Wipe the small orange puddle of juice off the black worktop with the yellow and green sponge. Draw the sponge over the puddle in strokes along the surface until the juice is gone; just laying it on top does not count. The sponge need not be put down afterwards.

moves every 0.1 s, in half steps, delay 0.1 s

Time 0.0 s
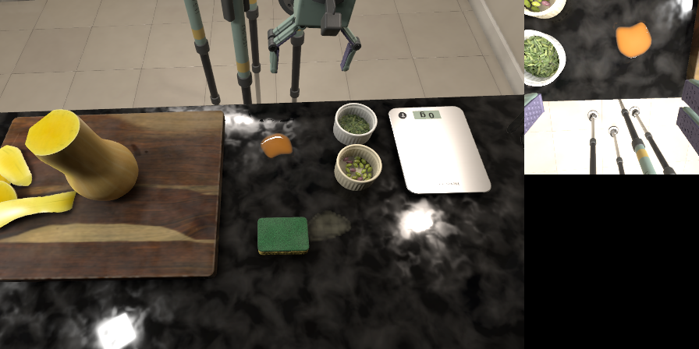C563 R516607362490599489401490498120e588587416

hold
R497504488496500500500
R494510470491500499500
R488518444484498498500
R484524424477498497500
R481528406470498495500
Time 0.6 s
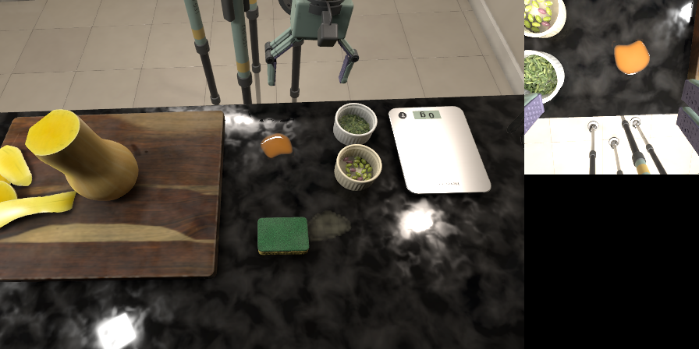C563 R514610352492597479400491498120e586587413

R479530396467498494500e484528457
R479532392465498495500e482542447
R477534393465498495500e483536455
R477532393463498494500e482522466
R477532393463498494500
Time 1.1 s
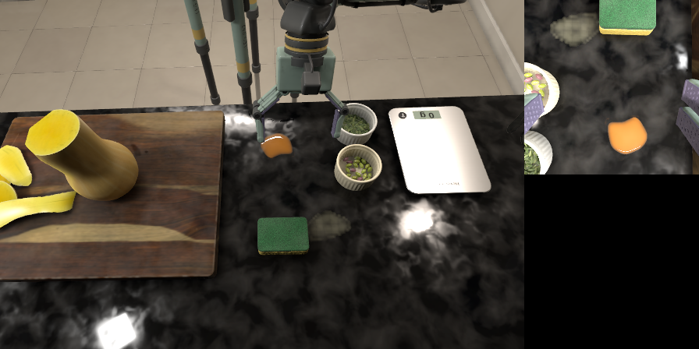C563 R509618325498588453400496498120e581594402

R479532396465498495500
R479528403468498496500
R481522419471500497500
R488516440478500498500
R494510464487500499500
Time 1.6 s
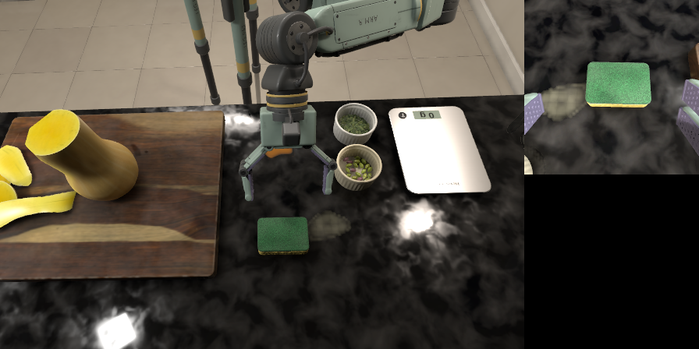C563 R505625303502574433400500497120e576598395

hold
hold
hold
R499502498
R499512492
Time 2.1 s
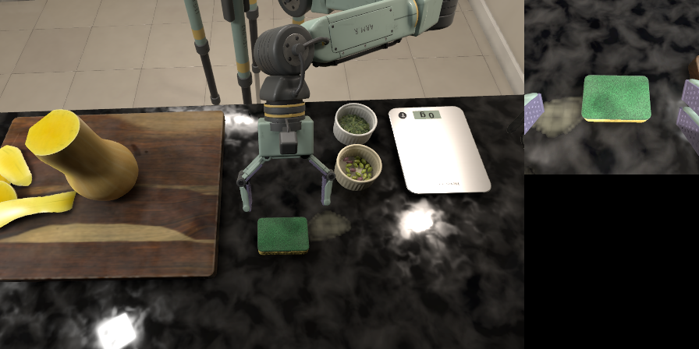C563 R505626301502572431400500497120e576598395

R496526484500500500496
R494544476500502500500
R494556470498502501495
R495560472
R495556478
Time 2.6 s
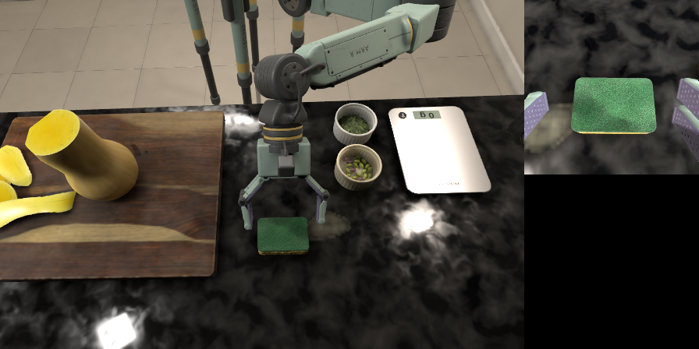C563 R503637295501572430400500498114e575604391

R496546486500502500500
R501536491
R501518497
hold
R500500500
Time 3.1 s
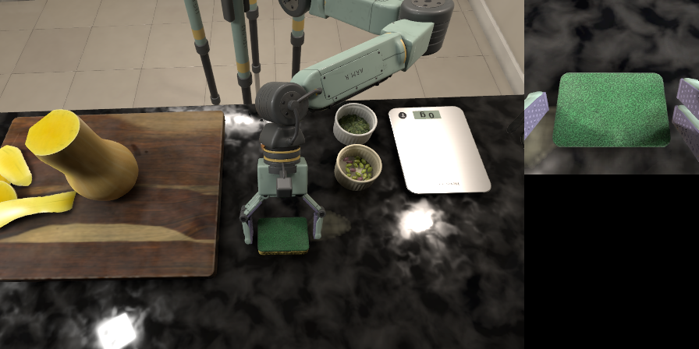C563 R503644293501572430400500499114e575608390

R500500500500500500467
hold
hold
hold
hold
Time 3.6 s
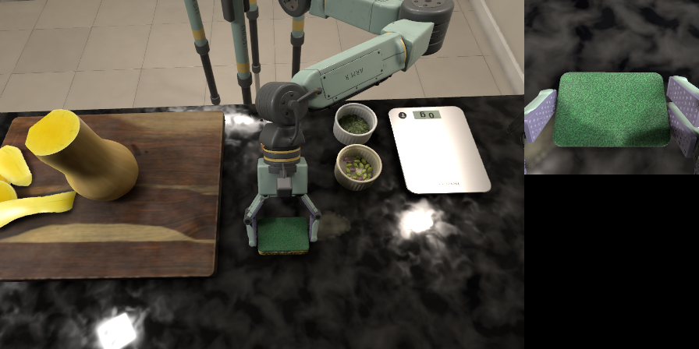C563 R503644293501572430400500499091e575608390

hold
hold
hold
hold
hold
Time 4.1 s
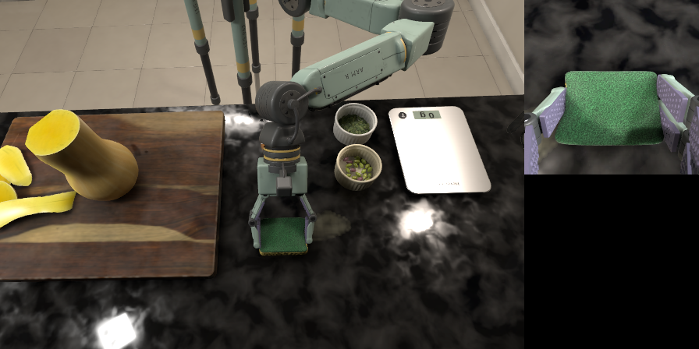C563 R503644293500572430400500499082e575608390

R502488504502498499500
R502472510502496499500
R501452523500492500500
R502446542500488500500
R504454568502484499500
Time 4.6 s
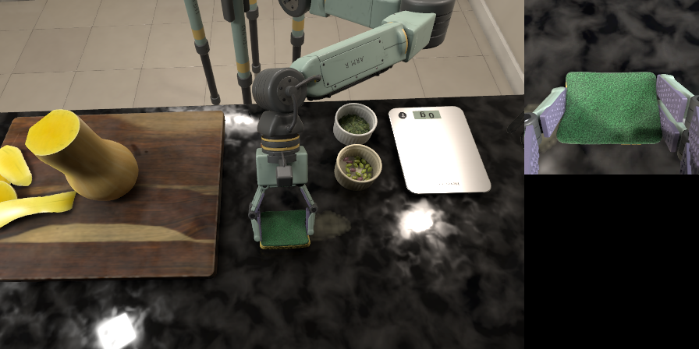C563 R503638296503572431400500495082e574605391

R506474586503482501500
R505496595503482501500e517484521
R507510599504482500500e519512509
R505520589504484498500e514520503
R504524578504486498500e510510504
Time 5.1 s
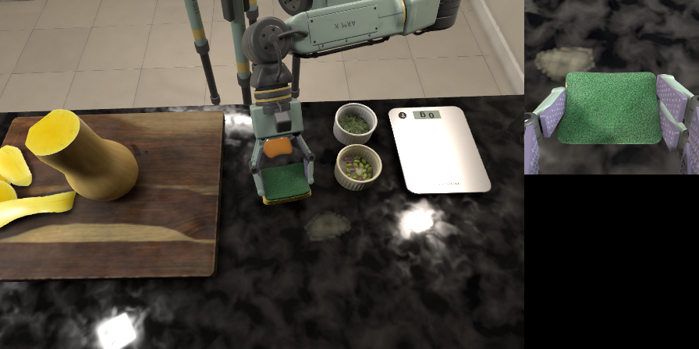C563 R505635321514573434402500479082e579601396

R504522561502488499500
R502516542503492501500
R501510523
R501504508
hold
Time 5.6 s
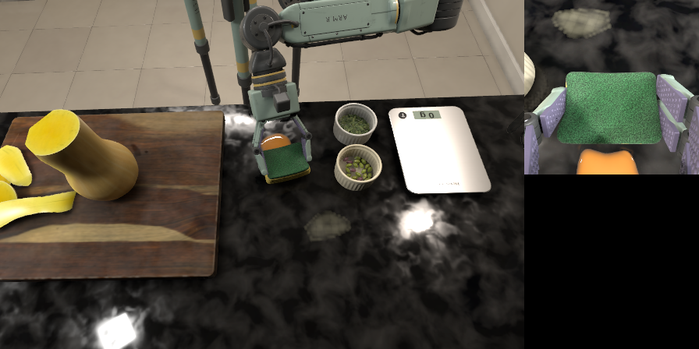C563 R505638331518574435404500473082e580601397

hold
R499516498
R499530503
R499534518
R499526535
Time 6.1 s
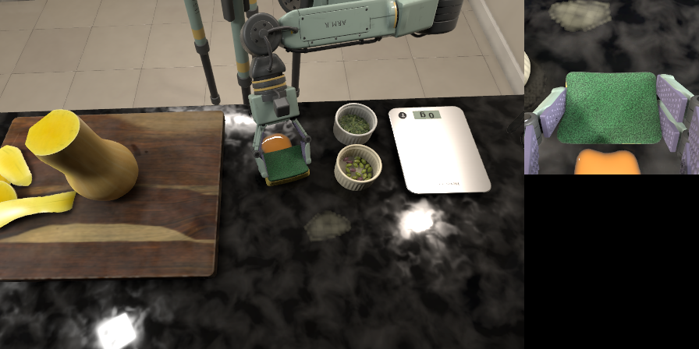C563 R505643332518574436404500473082e581602397

R501514554
R501508569
R501504575
R501502575
R499502570
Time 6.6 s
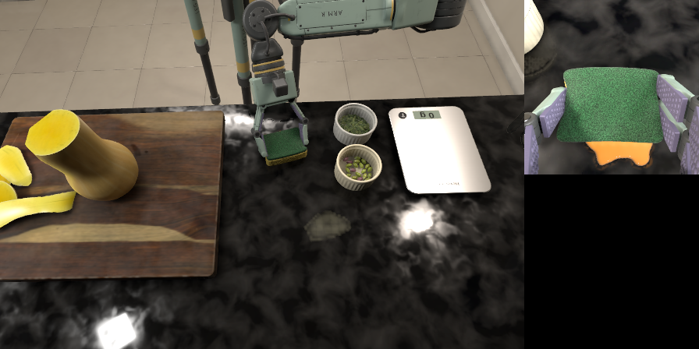C563 R505644348517574435404499473082e584601400

R499502565
R494502548
R487502531
R483502496
R486502462
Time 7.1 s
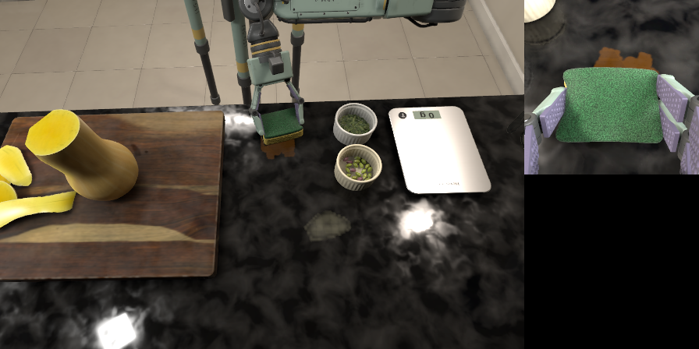C563 R502644358518574435404500473082e582599400

R491502437
R495502426
R498502427
R499502431500500500500
R495502441
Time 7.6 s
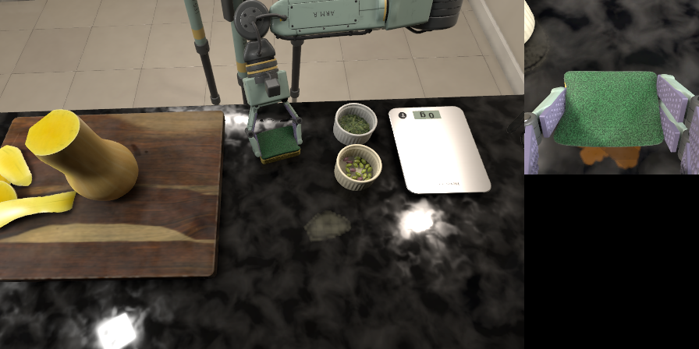C563 R501644341518575436404500473082e579601396

R490502461
R485502495
R484502528e490502491
R488502555
R493502568
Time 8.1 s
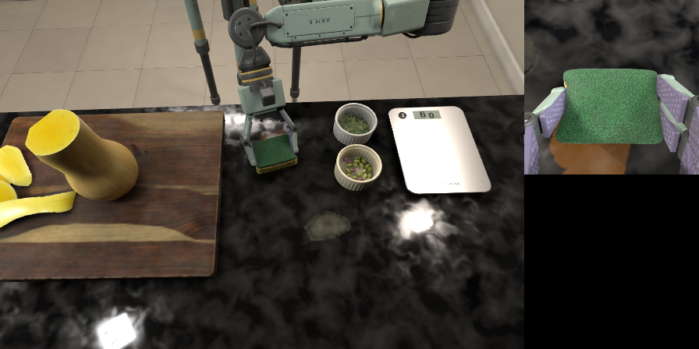C563 R498644343518574436404500473082e577601394

R499500572
R501502571
R500502558
R501502543
R500502526
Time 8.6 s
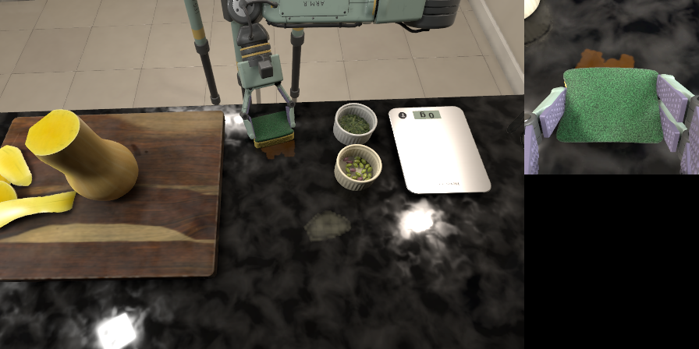C563 R498644358518574435404499473082e578599396

hold
hold
hold
R503482501
R507462501
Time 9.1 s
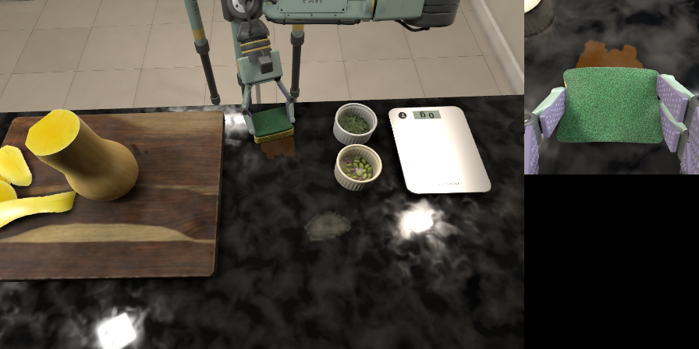C563 R498644360518574436404500473082e578598396

R517436504
R529422507
R546422511
R556434514e547478567
R553452513e545482566
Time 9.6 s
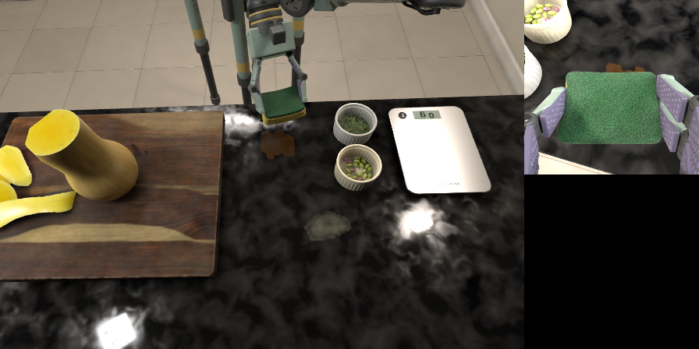C563 R505628362518575436404500473082e583595403

R541470511
R521488504
hold
R500500500
hold
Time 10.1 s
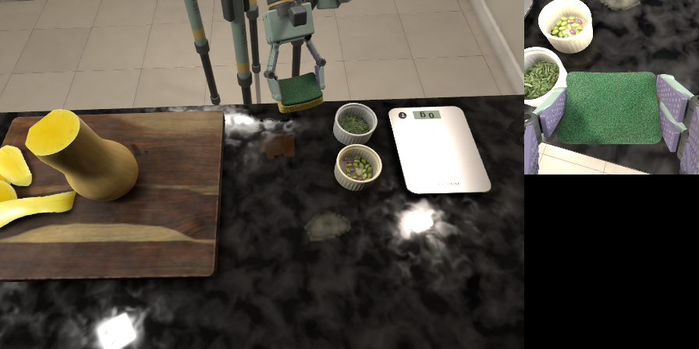C563 R512622363518575436404500473082e590593413

hold
hold
R500500500
hold
hold
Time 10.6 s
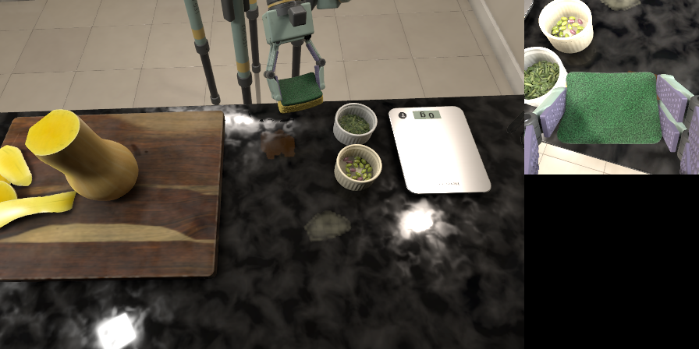C563 R512622363518574436404500473082e590593413

hold
hold
hold
hold
hold
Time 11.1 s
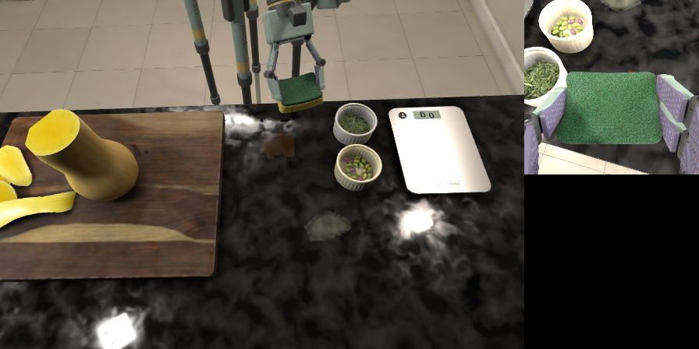C563 R512622363518574436404500473082e590593413

hold
hold
hold
hold
hold
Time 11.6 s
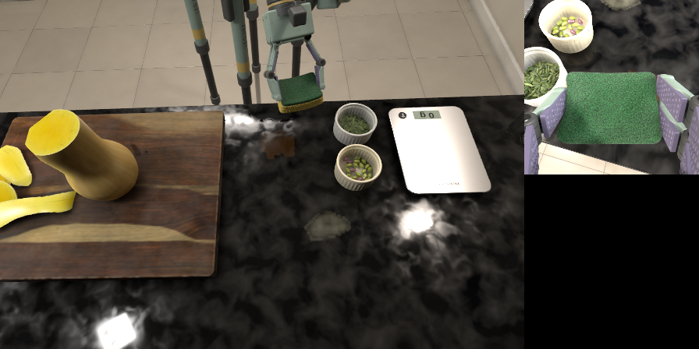C563 R512622363518574436404500473082e590593413

done
